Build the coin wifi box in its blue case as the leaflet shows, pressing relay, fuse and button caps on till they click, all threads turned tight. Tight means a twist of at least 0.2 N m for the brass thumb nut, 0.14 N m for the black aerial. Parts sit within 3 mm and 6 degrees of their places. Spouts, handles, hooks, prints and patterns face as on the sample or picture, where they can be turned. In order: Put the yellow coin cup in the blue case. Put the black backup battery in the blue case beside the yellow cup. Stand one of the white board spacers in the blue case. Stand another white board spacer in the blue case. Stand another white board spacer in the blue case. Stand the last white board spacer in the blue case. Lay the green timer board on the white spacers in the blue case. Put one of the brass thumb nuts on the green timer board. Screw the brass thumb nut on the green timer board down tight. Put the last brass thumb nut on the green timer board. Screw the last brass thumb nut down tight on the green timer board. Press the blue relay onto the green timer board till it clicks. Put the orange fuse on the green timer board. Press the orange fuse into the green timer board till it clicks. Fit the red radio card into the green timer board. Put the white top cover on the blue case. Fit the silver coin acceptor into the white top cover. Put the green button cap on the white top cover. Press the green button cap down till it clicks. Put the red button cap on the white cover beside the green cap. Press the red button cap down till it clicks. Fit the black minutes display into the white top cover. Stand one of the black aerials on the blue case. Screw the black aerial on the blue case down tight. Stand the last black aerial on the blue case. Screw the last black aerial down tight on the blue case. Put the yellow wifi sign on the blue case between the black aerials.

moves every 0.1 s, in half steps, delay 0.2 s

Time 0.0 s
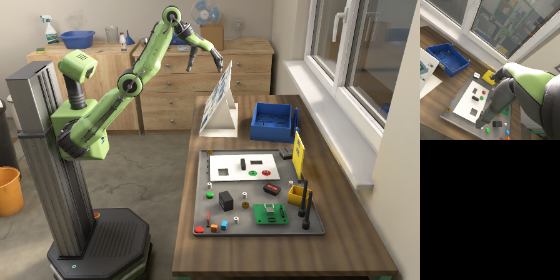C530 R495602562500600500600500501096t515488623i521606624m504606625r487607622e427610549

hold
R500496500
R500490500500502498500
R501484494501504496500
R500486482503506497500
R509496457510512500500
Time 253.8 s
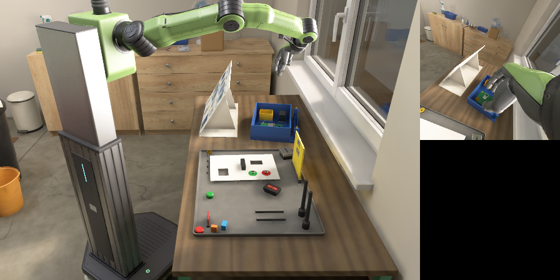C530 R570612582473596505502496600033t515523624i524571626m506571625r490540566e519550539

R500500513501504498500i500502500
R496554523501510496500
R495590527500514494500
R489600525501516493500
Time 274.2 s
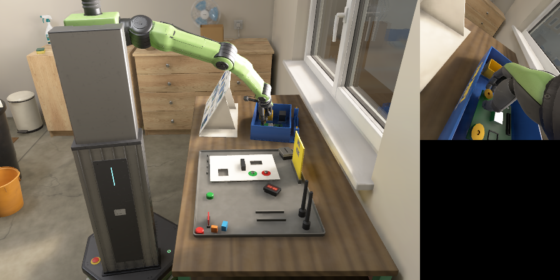C530 R567696636505600498529500596028t515526624i524570626m507569625r490540566e515598587

R481498540502502498500t500504499i499496499r500500497
R452500528493492509500m500498500r500500497
R450500502489488515500t505508499r500500497
R470498478491488515500i500499500m500499500r500500497
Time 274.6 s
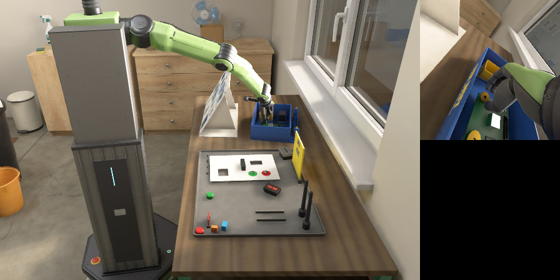C530 R568696640508600500531498595026t508525624i523566625m506566624r490540563e515599587

R514498469498498504500
R546500472505508492500t500495501i501501501m500500501r500500505
R548502496509514487500m499497500
R526502524509512487500t500495501
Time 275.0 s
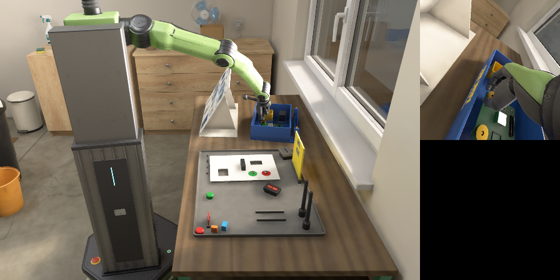C530 R565695637503600497527502596019t515533623i523565624m507570626r490540560e516595588

R485500537502502498500i499497500
R452498530494492506500
R450498500491488515500
R472498472491488515500t507508500
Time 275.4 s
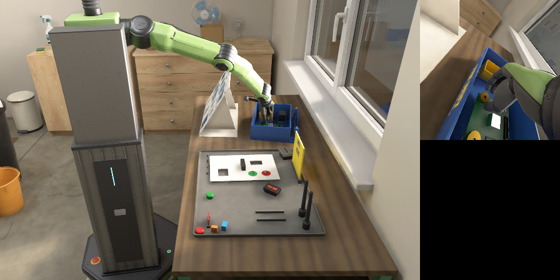C530 R568696640508600499531498595030t509521625i524566625m506566626r490540566e515599587

R515500463498498502500
R546500474505508492500t500501500
R548502498509514485500
R526502526509512487500i500498499m500495498
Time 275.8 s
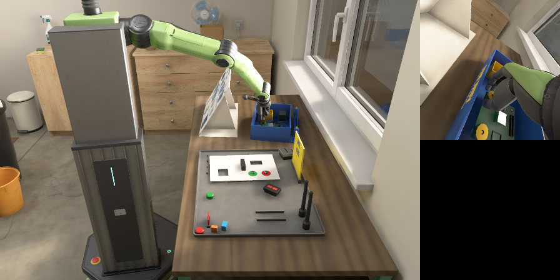C530 R565695637503600497527502596025t516528625i523566626m507571627r490540566e516596588

R485500537502502498500m500499500
R454500530495492508500
R452500502489488515500
R472500474491488515500t507508499
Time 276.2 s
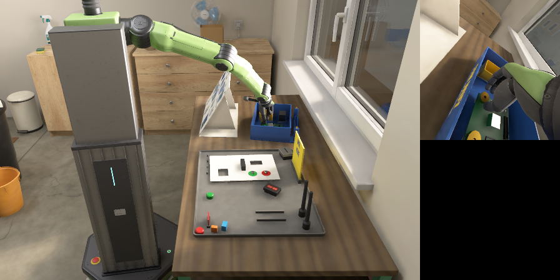C530 R568696640508600500531498595029t509522625i524566625m506566625r490540566e515599587

R513498463498498502500
R544500472505508492500t501501500
R546502498509514485500m500496498
R526502526509512485500t499499500i499498500m500495498
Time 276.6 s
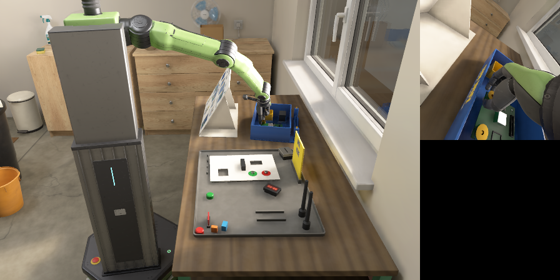C530 R565695637503600497527502596025t516528624i524566625m507571627r490540566e516596588

R487500537504502496500m500499500
R452498528495492508500
R452500500489488515500t503505499m500501500
R472500474489488515500t505508500
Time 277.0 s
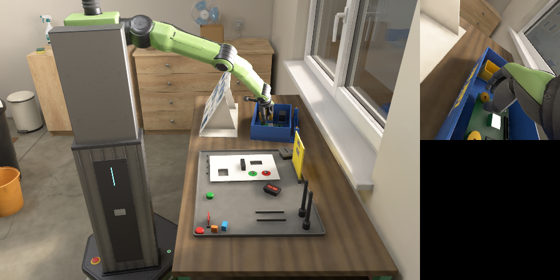C530 R568696640508600500531497595029t511521625i524566625m506566625r490540566e515599587

R515500465498498504500
R546498474507508491500t501501500
R546500498511514485500m499496499
R524502526509512485500t500499500
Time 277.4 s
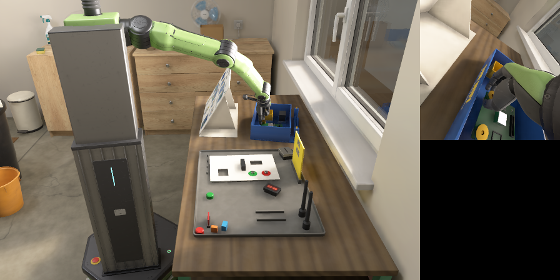C530 R565696637502600497527502596025t515528625i524566625m507571626r490540566e516596588

R485502537502502496500
R454500528495494508500
R452500500489488515500t504505499
R472498474489488515500t505508499
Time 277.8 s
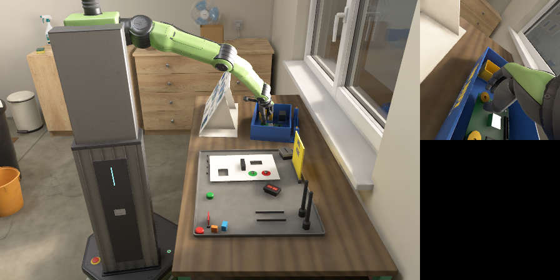C530 R567696640508600500531497595030t511521625i524566625m506566625r490540566e515599587

R515498465498498504500
R546500472507508491500t500501500
R546502498511512485500
R526502526509512487500t500499500m500496499
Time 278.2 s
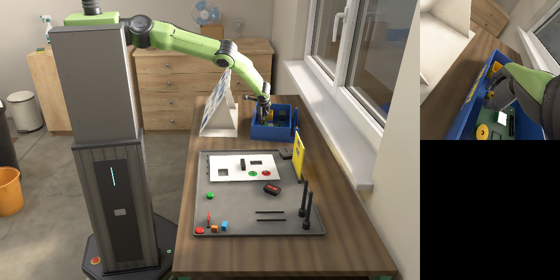C530 R565696637503600497527502596025t515528624i524566626m506571626r490540566e516596588

R485500537502504498500m500499500
R452500528493494509500
R450500500489486515500t504504500
R474498474491488513500t506508500
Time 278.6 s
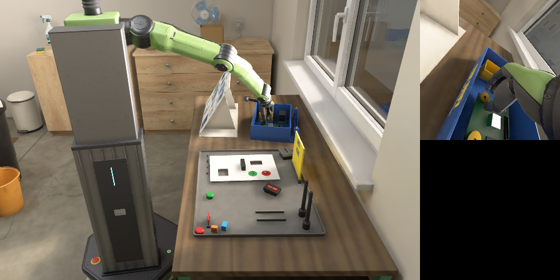C530 R568696640508600500532498595029t510522625i524566625m506566625r490540566e515599587

R515498465498498502500t502504500
R546500474505508492500t500501500
R546502498511514485500
R526502526509512487500m500496499
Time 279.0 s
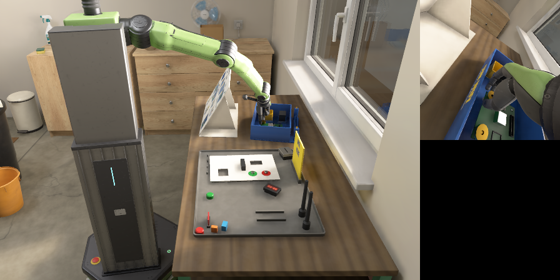C530 R565696637503600497527502596025t516528625i524566626m507571626r490540566e516596588

R485500537502502498500t500499500m500499500
R452500528495492508500
R450500500489488515500t505504499m500501500
R472500472491490515500t507508499
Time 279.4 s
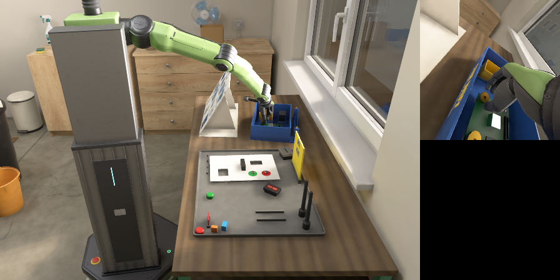C530 R568696640508600500531497595029t510522625i524566625m506566625r490540566e515599587

R515498465498498502500
R546500472505508492500t500501500
R548502498511512485500m499495499
R526502526509512487500m500495499
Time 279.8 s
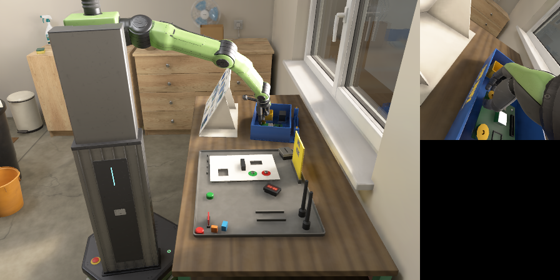C530 R565696637503600497527502596025t516528624i524566626m507571626r490540566e516596587

R485500537502502496500m500499500
R452500530493492509500
R452500500489488515500
R470498476491490515500t506505500i500503500m500503500
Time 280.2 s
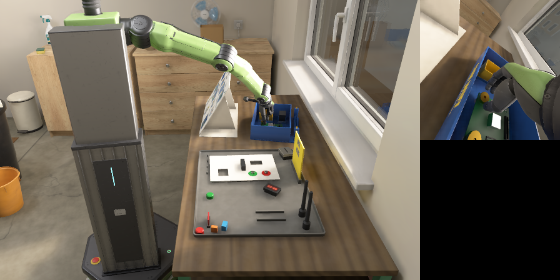C530 R568696640508600500531497595029t510522625i524566626m506566625r490540566e515599587

R502498478498498502500t503501500m500503500
R524500494505506494500t500498500
R524502500505508492500
hold
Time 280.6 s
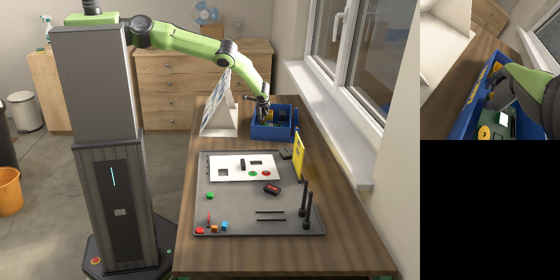C530 R564696638503600496527503596028t516526625i524569625m506570626r490540566e516595588

hold
hold
hold
hold
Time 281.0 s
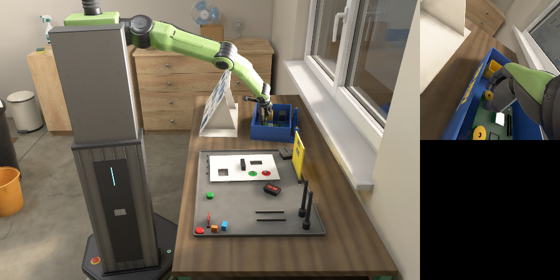C530 R566696638505600498530500595030t515524624i524569626m506569625r490540566e515597587

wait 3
R511498485t500504500i500498500m500499500
R522498478502502498500t500508498i500496499m500497499r500500497
R522500500506506494500t500503500i500498500m500499500r500500499
R512502529507508491500t500504499i499495499m500498499r500500499
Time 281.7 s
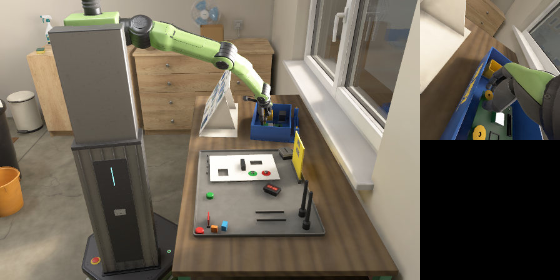C530 R567696637506600498530500595029t515525624i524569626m506569625r490540566e515598587

R481500540502500498500t500504499i499496499m500497499r500500497
R454498528495492508500t500499500i500499500m500499500r500500501
R450500502491488515500t505501500m500500501
R468498479491488515500t508505500
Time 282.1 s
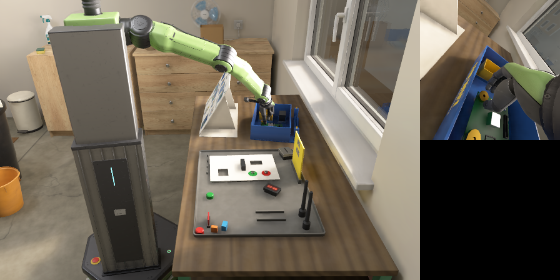C530 R569696640509600501533496594025t510526624i523566625m506566624r490540564e515599587

R513498467496498502500t505504500
R546498472505508492500t501501500
R548502498511512485500
R526502526511512487500m500496498
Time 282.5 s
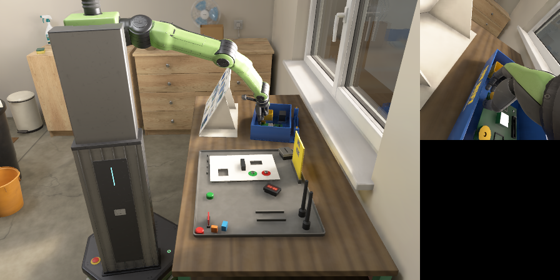C530 R563696638502600496526503596025t515527624i524566625m507570626r490540566e516596587

R485500537502502498500t499500500m500499499
R452500528493494509500
R450500500489488515500m500501501
R472498474491488515500t507508500
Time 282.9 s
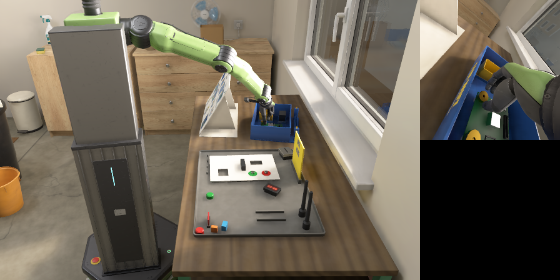C530 R569696640509600501532496595028t511523625i524566625m506566625r490540566e515600587

R515498465498498502500
R546500472505508492500t501501500
R548502498511514485500t499499500m499496499
R526502526509512487500m499495499
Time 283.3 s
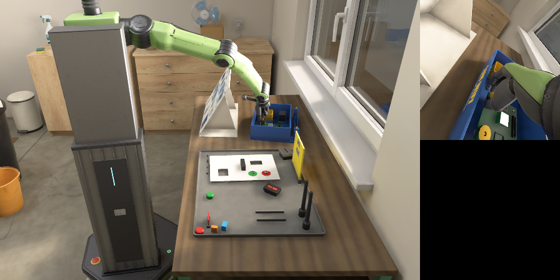C530 R563696637502600497526503596025t516528625i524566625m507570626r490540566e516596587

R485500537502502496500m500499500
R452500528494492506500
R450500500489488515500t504505499
R472498474491490515500t507508499
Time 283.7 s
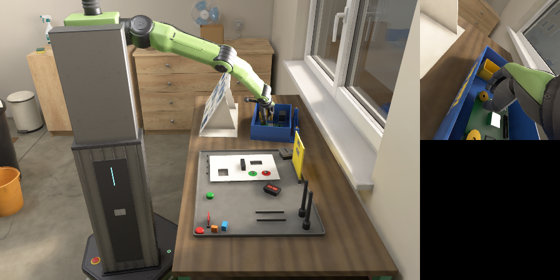C530 R569696640509600501533496594028t511523625i524566625m506566626r490540566e515600587

R515498465498498504500
R546500472505508492500t501501500
R548502498509512485500t499499500m499496498
R526502526509512485500m499495498
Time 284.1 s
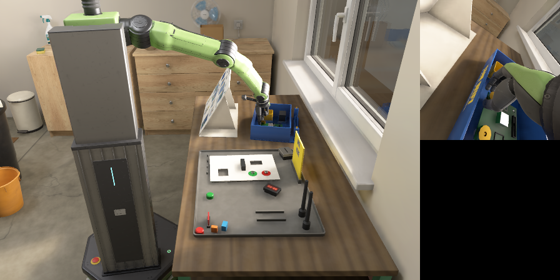C530 R563696637502600497526503596025t516528624i524566625m507570627r490540566e515596587

R485500537502502498500m500499499
R452500528495494508500
R450500500491488515500t505505500
R472500474491488513500t507508500
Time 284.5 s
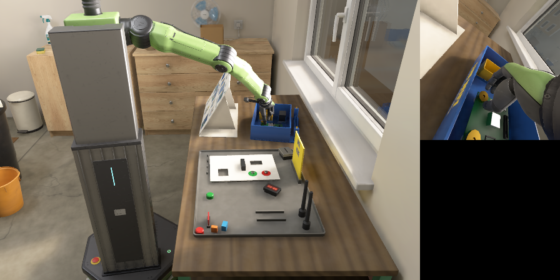C530 R569696640509600501533496594027t511523624i524566625m506566625r490540566e515600587

R515498465498498502500
R546498474505508492500t500501500
R548502498509514485500t499499500
R526502526509512487500m499496500
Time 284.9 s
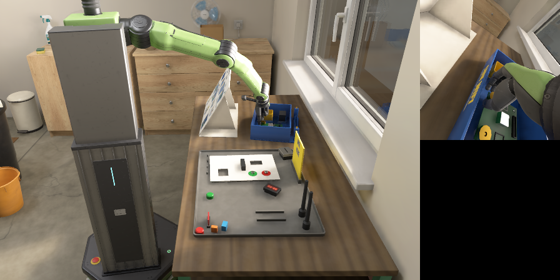C530 R563696637503600497526503596025t516528624i524566625m507570626r490540566e515596587

R485500537504502498500m500499500
R454500528495492508500
R452500500489488515500t504506499
R472498474489490515500t506508499
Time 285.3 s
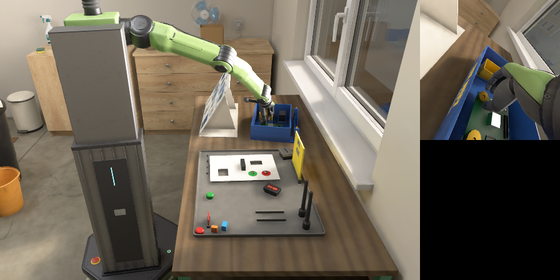C530 R569696640509600501533496594028t512522625i524566625m506566625r490540566e514600587

R513498465496498502500
R546500474507506491500t500501500
R546502498511512487500t500499500
R526502524509512487500m499496499
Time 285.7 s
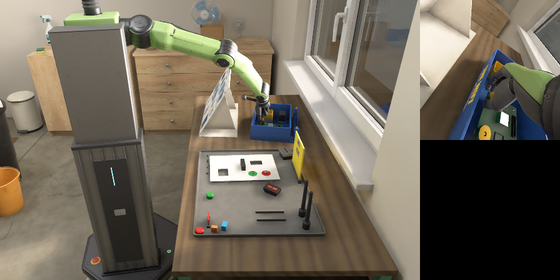C530 R563696637503600496527503596025t516528624i524566625m507570626r490540566e516596587

R485500537502502496500
R454500528494494506500m500500501
R450500500489488515500t503504500m500501500
R468498475491488515500t508508500
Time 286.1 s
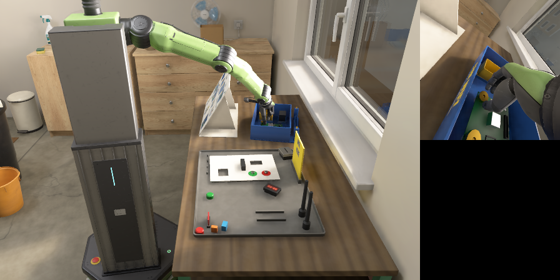C530 R569696640510600501532496594027t512523624i524566625m506566625r490540566e514600587

R513498465498498504500t503505500
R546500474507508491500t501501500
R550502498509514485500m500495499
R526502526509512487500
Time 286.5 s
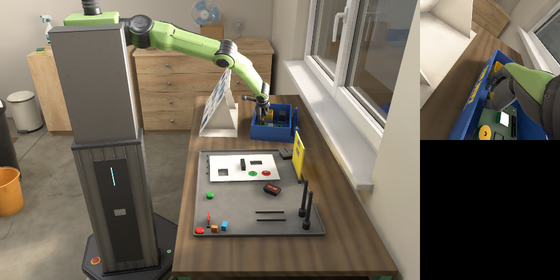C530 R563696637502600497526503596025t515528624i524566625m507571626r490540566e515596587

R485500537502502498500m500499500
R452500528495492508500
R450500500489488515500
R468498477489490515500t508505499i500503500m500503500
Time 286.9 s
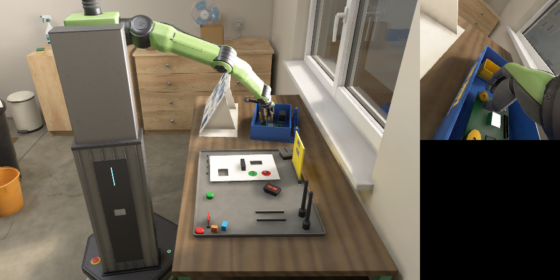C530 R569696640509600501533496594027t512523625i524566625m507566625r490540566e514600587

R502498478496498504500t503501499
R526498496505504494500t500498500
R524498500506506494500
hold
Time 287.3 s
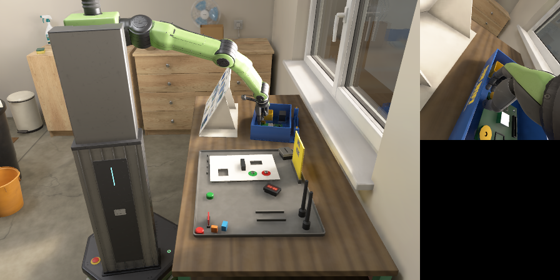C530 R563696638502600496527503596027t516526624i524568625m507570625r490540566e516596587

R500500500
hold
hold
R500500500
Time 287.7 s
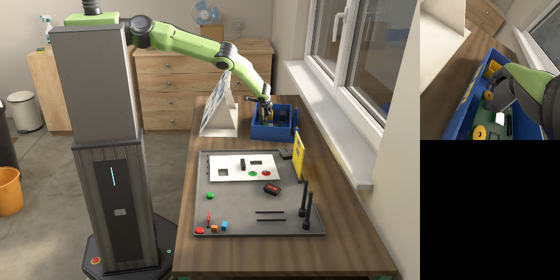C530 R566696638505600498530500596029t515524624i524569625m506569625r490540566e515597587

hold
hold
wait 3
R511500487500500498500t500503500i500499500m500499500
R522502478502502496500t500507498i500497499m500497499r500500498
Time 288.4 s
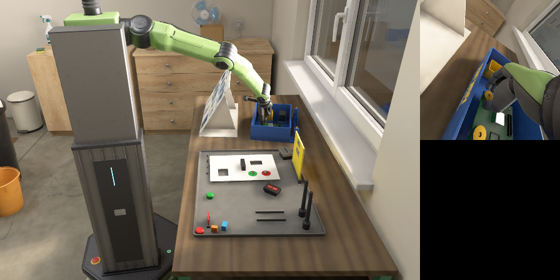C530 R566696638505600498530500596029t515524624i524569625m506569625r490540566e515598587

R522502500505506492500t500502500i500499500m500499500r500500501
R512502529507508489500t500504499i499495499m500498499r500500499
R481500540502502498500t500504499i499496499r500500497
R454498528495494508500m500498500r500500497
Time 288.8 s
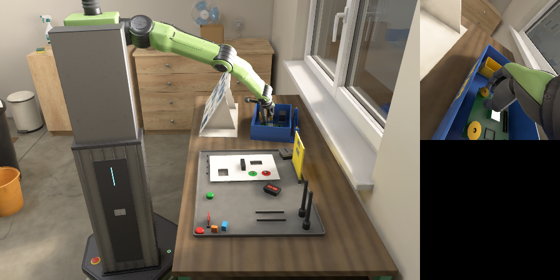C530 R570696637509600500532497595024t515528624i524568625m506567625r490540565e514600586

R450498502491488517500t504509499r500500497
R468498479491488515500m500499500r500500497
R512498469498498502500
R544498474505508492500t501496501i501501501m500500501r500500505
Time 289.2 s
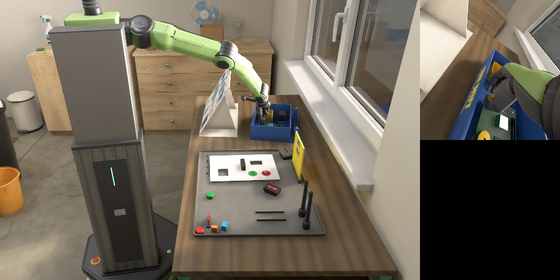C530 R563697639503600497528502596021t513529623i523565624m506566625r490540562e515597587

R548502496511512487500
R526502524509510487500t500495501
R485500537502502498500
R452498530495494508500
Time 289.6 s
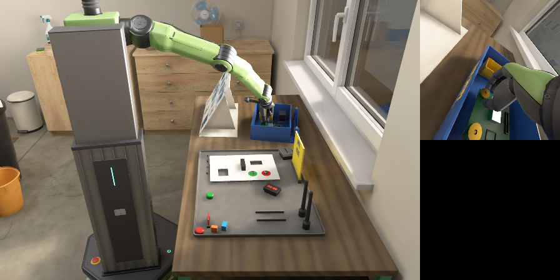C530 R569697637508600501532496595023t515528624i524567625m506566626r490540565e514600586

R450500500489488515500t504505500
R470498476489488515500t508506499i500503500m500503499
R504498478496496504500
R526498494504506496500t500498500m500503500
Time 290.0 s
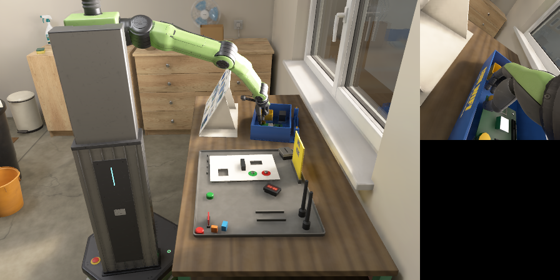C530 R562697639504600497528502596026t514525625i524566625m506566626r490540566e515597588

R522500500506506494500
R510500501
hold
hold
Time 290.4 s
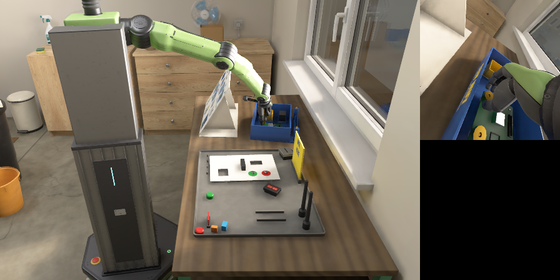C530 R566696638505600499529500596030t515524624i524569625m506570625r490540566e515597587

hold
hold
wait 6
R502498498505510508500
R504496496509516515500
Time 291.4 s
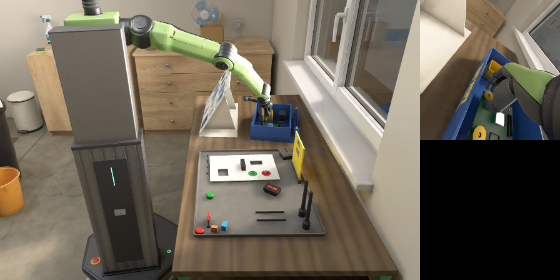C530 R566696638505600499529500596030t515524625i524569625m506570625r490540566e515598587

R502498496511500509500
R498500500510480495500
R498500500507468487500
R498500498505464484500
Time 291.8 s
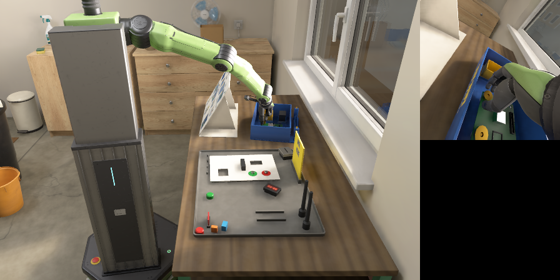C530 R566696638499600504533497594030t515524625i524569625m506570625r490540566e514600586

R496502498505464482500
R496504498502466480500
R496504498502468480500
R496504498500468478500
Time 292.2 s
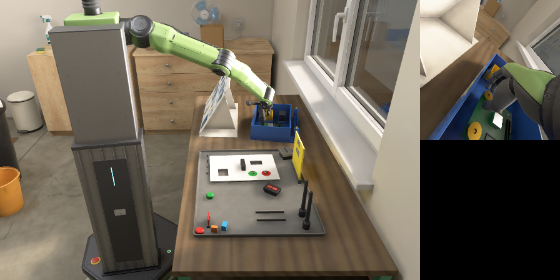C530 R566696638509599509509490599030t515524625i524569625m506570625r490540566e513604586

R496504498500470478500
R496504500500474480500t500505500i500496500m500495500
R498504498499484488500t500506500i500495500
Ri500495500m500494500
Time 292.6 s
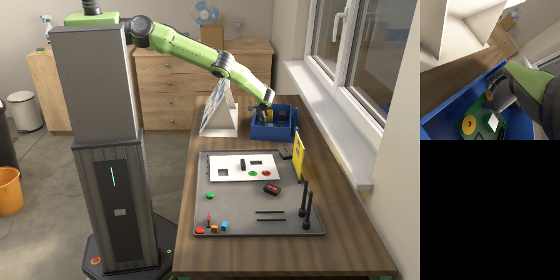C530 R566697638522597513484490598030t515524625i524569625m506570625r490540566e512606585

Rt500505500i500495500m500497500
R500502502500502502500t500505500i500495500m500499500
R500502500501510508500t500500499i500495500m500500499
R502500500501518514500t501507498i499497499m500495498
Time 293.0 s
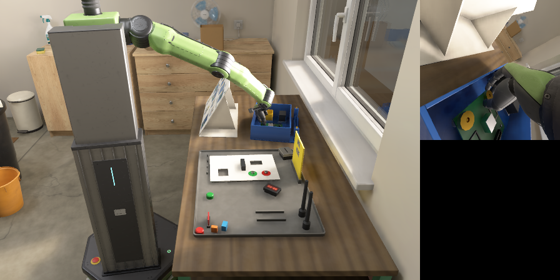C530 R566697638526595514477492597020t515529625i524564625m507565626r490540566e512606585

R504500502501524518500t503519494i498493497m499489496r500500498
R504498502501528518500t505529489i497488495m499484494r500500497
R504498502499528518500t505529489
R504498502499528518500t506531487i498487495m499484493r500500497
